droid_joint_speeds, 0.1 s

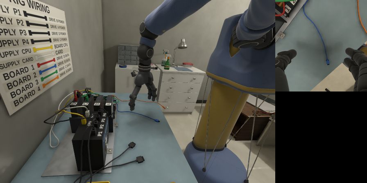R joints 117 33 100 118 58 11 -12, 197 -810 907, -3 5 -100, -66 75 6, 132, tips 0 -78 177, 15 75 179, -15 77 179. Torso joints 685. Base. Camera 787 -901 1231, -91 9 -41, 7 100 7

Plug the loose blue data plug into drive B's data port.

[-0.26, -0.23, 0.36, 0.40, -0.16, -0.67, -0.65, 0.23, 0.000, 0.014, 0.009, 0.000, -0.038, 0.009, 0.000, -0.025, 0.009, 0.000, 0.000, 0.000, 0.00]
